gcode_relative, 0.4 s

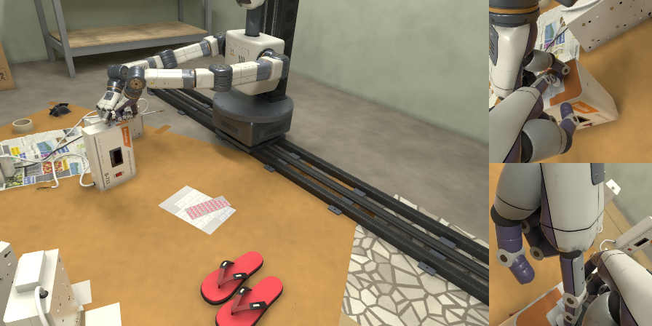R 778 -14 291, 5 4 -100, 79 61 7, 28, tips 16 17 107, 16 76 108, 6 44 74, -10 40 66, -22 39 59. L 718 66 314, -10 20 -97, -44 87 22, 0, tips 33 -78 95, 27 -144 96, 5 -40 64, -10 -38 59, -22 -38 55. Base. Camera 1153 1301 962, -55 -63 -55, -78 62 7

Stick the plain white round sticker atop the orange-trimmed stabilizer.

T1 G91 G1 X0.0 Y0.0 Z0.0 A0.0 B0.0 C0.0 S27.6
T2 G91 G1 X-3.1 Y-1.0 Z2.0 A0.0 B0.0 C0.0 S0.3
T2 M100 (index) 0.3 -1.8 -2.9
